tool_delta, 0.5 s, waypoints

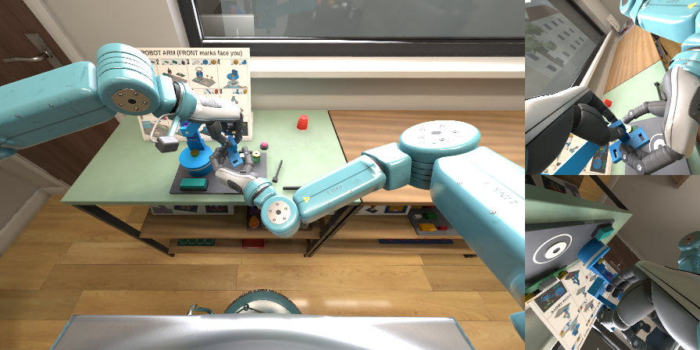R -73 333 323, -3 0 100, -100 6 -3, 37, tips 15 21 124, 24 73 125, 6 73 125. L -73 296 322, 8 98 17, -85 16 -51, 0, tips 15 -36 124, 16 -56 126, 7 -45 63. Base. Camera 1274, 0 80 59, 100 0 0

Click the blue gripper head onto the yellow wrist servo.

R499498467499499503501t500500500i500500500m500500500 L501500500t501491497i502509497m500500500 B500500500
